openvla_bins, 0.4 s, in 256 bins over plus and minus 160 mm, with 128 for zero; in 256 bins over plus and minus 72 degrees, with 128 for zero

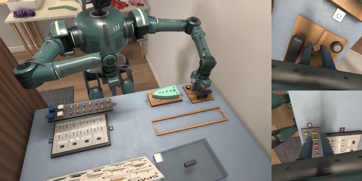R -112 3 793, -1 66 75, 35 70 -62, 23. L 363 0 957, 0 67 74, -46 -66 59, 24. Base. Camera 743, 0 -67 -74

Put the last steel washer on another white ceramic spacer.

128 128 128 128 128 128 53 128 129 129 128 127 127 45 128 128 128
